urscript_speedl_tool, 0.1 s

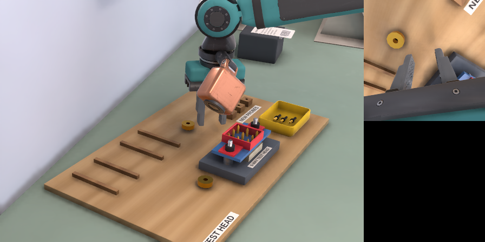R 85 524 1024, 1 100 0, 98 -1 22, 36. Camera 575, 2 46 89, 100 -5 0

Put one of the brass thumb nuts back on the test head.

speedl(in_tool([0.000, 0.000, 0.000, 0.00, 0.00, 0.00]), a=5)
rq_move(173)
